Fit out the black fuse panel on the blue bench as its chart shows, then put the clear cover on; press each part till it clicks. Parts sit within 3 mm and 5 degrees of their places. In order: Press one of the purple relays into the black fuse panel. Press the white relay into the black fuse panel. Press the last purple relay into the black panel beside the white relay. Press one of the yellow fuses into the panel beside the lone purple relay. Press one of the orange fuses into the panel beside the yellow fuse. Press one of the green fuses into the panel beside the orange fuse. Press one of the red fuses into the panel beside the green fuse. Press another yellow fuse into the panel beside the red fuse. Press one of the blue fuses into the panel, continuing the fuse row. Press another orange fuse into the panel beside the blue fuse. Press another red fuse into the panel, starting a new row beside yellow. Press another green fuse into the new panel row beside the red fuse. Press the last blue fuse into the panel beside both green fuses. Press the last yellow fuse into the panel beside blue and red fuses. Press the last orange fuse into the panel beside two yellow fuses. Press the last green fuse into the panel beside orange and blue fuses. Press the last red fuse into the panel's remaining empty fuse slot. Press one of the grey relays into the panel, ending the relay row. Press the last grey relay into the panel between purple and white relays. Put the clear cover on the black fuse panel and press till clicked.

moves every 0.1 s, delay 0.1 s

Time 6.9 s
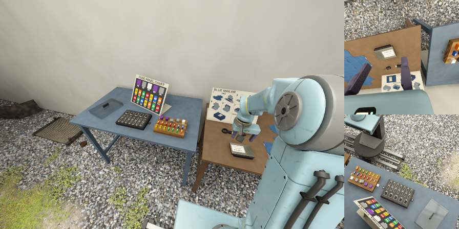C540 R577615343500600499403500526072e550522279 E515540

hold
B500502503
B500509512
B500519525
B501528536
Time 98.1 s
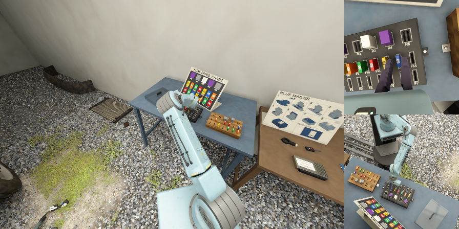C543 R547657439528582549586500449019e496577352 E488543

R537493479
R546497474
R548499473
R547500473
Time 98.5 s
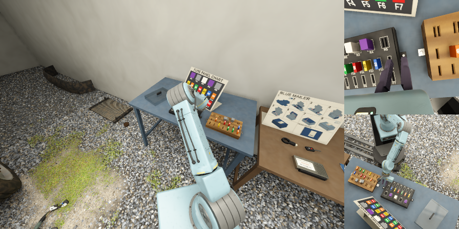C543 R563654429528582549586500449019e507566351 E488543

R545500473
R542501475
R538502478
R529506483
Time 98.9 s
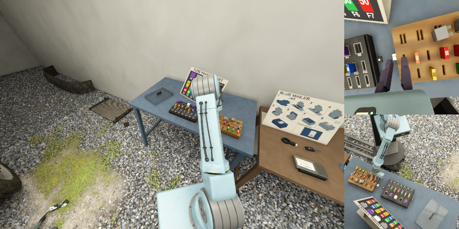C543 R582654418528582549586501449019e530555349 E489543

R518509489
R510510494
R504508498
R501506499
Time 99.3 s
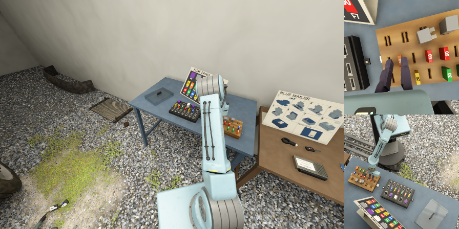C543 R590658414528583549586500449019e535556350 E488543

R500503500
hold
hold
R499506500
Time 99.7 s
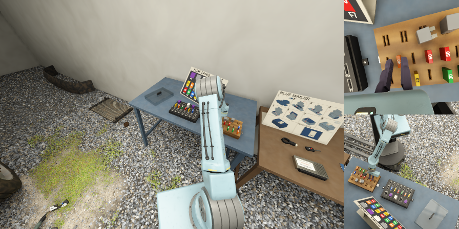C543 R590659414528583549586500449019e534557351 E488543

R499511500
R499513501
R500510501
R499507501
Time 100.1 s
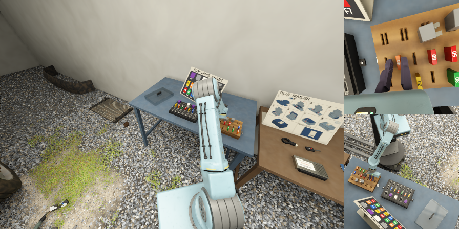C543 R589663414528583549586500449019e533560353 E488543

R498504501
hold
hold
hold
R500500500500500500481
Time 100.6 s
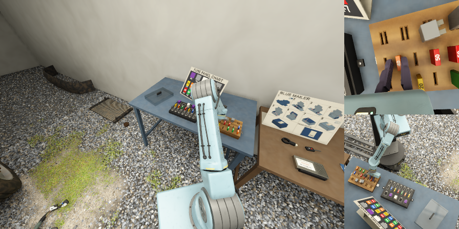C543 R589665414528583549586500449019e532562354 E488543

hold
hold
hold
hold
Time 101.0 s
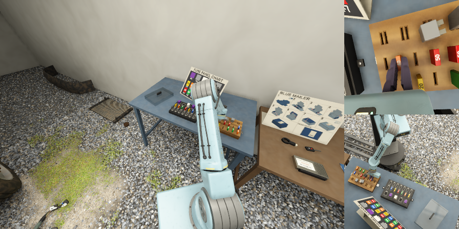C543 R589665414528583549586500449008e532562354 E488543

hold
R500495500
R500486500
R498478501
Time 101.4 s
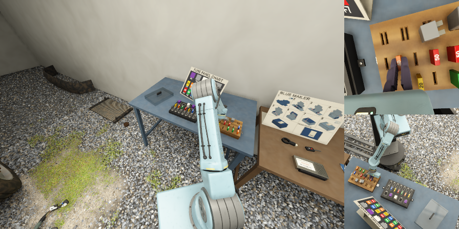C543 R589663414528583549586500449008e532562354 E488543

R494474503
R486475508e498483487
R476483514e481494495
R465492521e465507502
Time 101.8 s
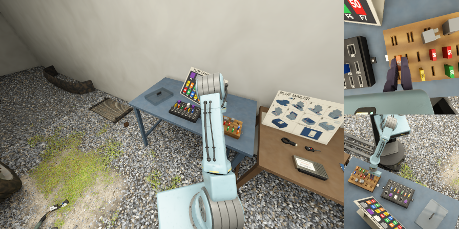C543 R585653417528582549586501449008e534553348 E488543

R458498525
R453500527
R452500528
R457502525
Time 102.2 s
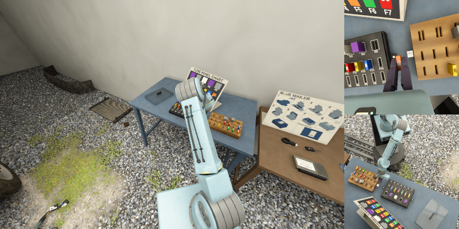C543 R566652427528583549586500450008e516559349 E489543

R465508520
R477513514
R487516509
R494515503
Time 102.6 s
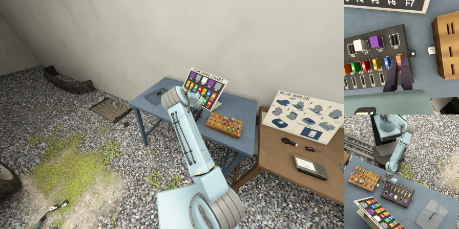C543 R553655435529582549586500449008e501570351 E488543

R499510501
R500506500
hold
hold
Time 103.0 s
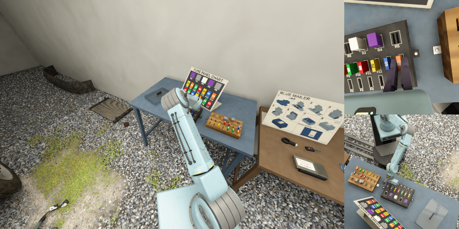C543 R552659436528582549586500449008e501573353 E488543

hold
R500503500
R500505499
R500507500
R500508500
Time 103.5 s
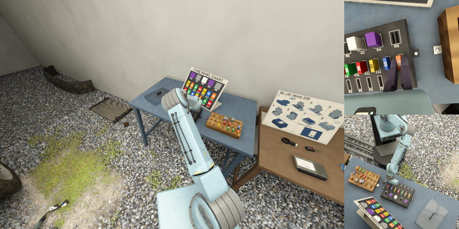C543 R552661436529582549586500449008e501573353 E488543

R500510500
R500512500
R500517500
R500519500
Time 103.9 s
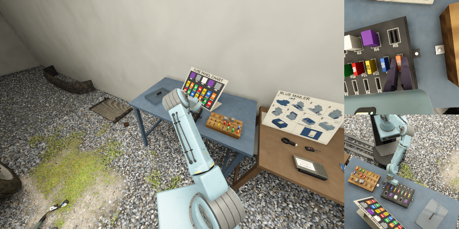C543 R552663436529582550586501449008e502575354 E488543

R500520500
hold
R500511500
R500504500
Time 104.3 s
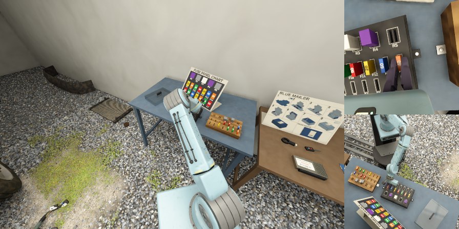C543 R552665437529582550586501449008e503575355 E488543

R500500500
R500498500
R500497499
hold
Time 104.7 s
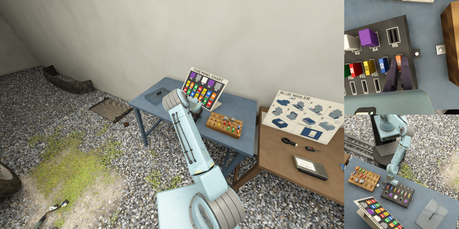C543 R552664436529582549586500449008e502575354 E488543

hold
R500497499500500500511
hold
hold
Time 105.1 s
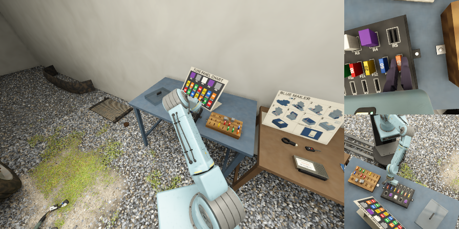C543 R552664436529582549586500449011e502575354 E488543

hold
R501496500
R502485499
R507479496
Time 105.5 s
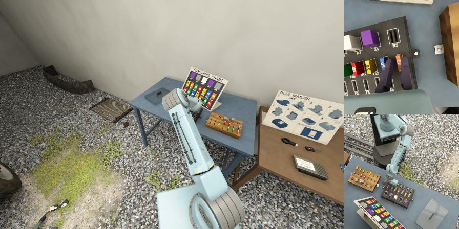C543 R553662436529582549586500449019e502574354 E488543

R513480492
R524485487
R534492480
R542498476
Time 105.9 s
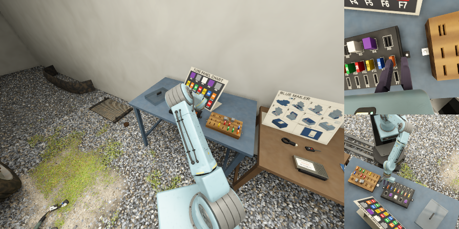C543 R560654431529582549586500449019e506567351 E489543

R546499474
R543500475
R538500477
R534500480500500500500
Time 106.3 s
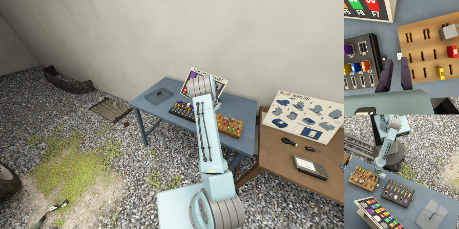C543 R579654420529582549586500449019e527556349 E488543

R536500478
R540501476
R539502477
R534504480
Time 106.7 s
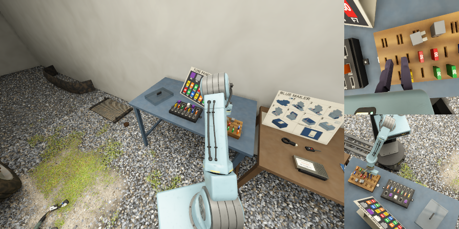C543 R595654411529582549586500449019e538553347 E489543

R524507486
R515510492
R506509497
R502507498
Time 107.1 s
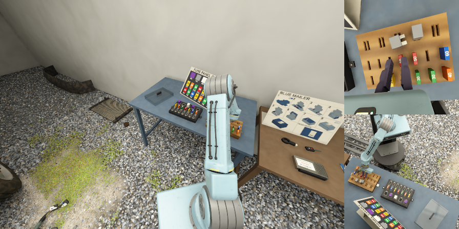C543 R604657405529582549586500449019e543555349 E488543

R500504499
hold
R500501501
hold
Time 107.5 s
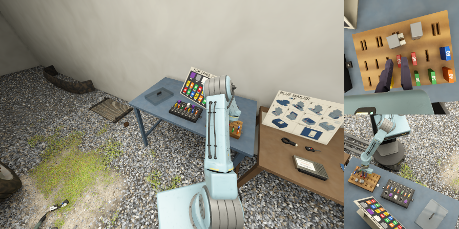C543 R604659405529582549586500449019e543557350 E488543

hold
hold
R500505500
R500510500
R500512500
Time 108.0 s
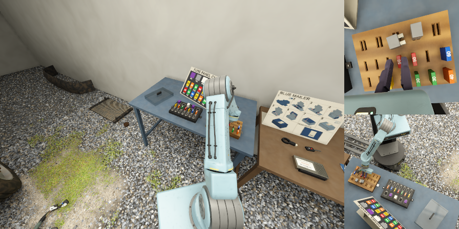C543 R604660405529582549586500449019e543557351 E488543

R499511500
R498507501
R498504501
R499501501
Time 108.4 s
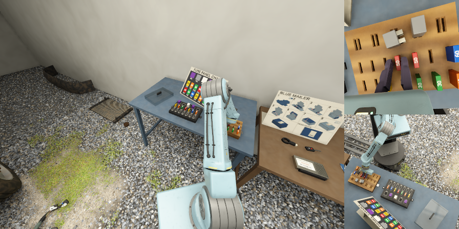C543 R604664405529582549586500449019e542561353 E488543

hold
R500500500500500500481
R500500500
hold
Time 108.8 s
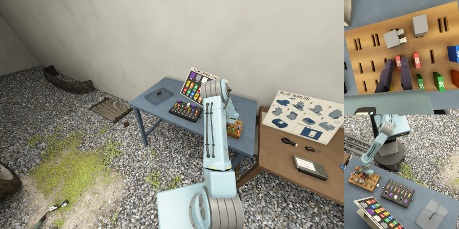C543 R604664406529582549586500449017e542562354 E488543

hold
hold
hold
R500499500
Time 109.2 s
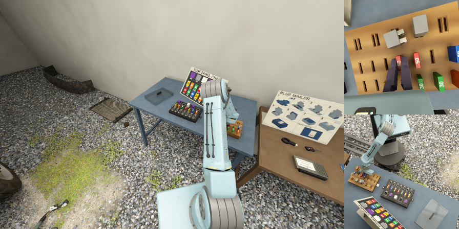C543 R604664406529582549586500449008e542562354 E488543

R500491500
R499482500
R496474501
R491472504
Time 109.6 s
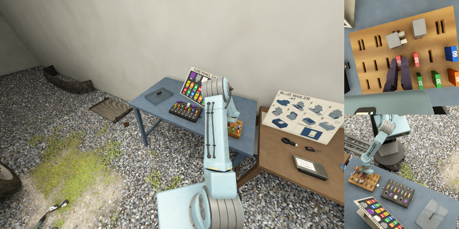C543 R603661406529582549586500449008e542558351 E488543

R481478509
R471487513
R460495518
R453498521e479498499
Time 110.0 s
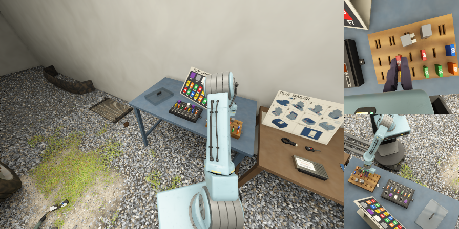C543 R596652409529582549586500449008e540550345 E488543

R452500522e467505503
R453501521e452513507
R452501521
R450499522
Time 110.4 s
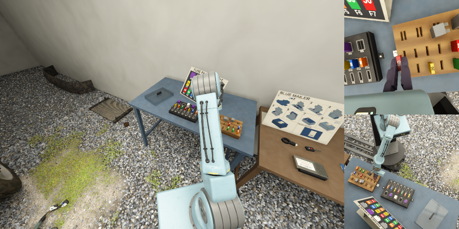C543 R576651418529582549586500449008e526552346 E488543

R450500522
R450500522
R450500523
R451500522
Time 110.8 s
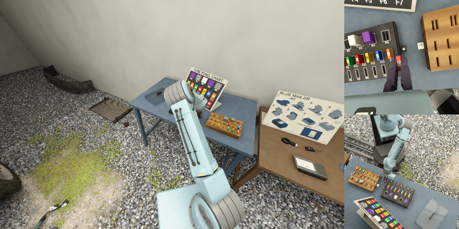C543 R554651428529582549586500449008e502563347 E488543

R450500522
R450500522
R451501522
R450501523
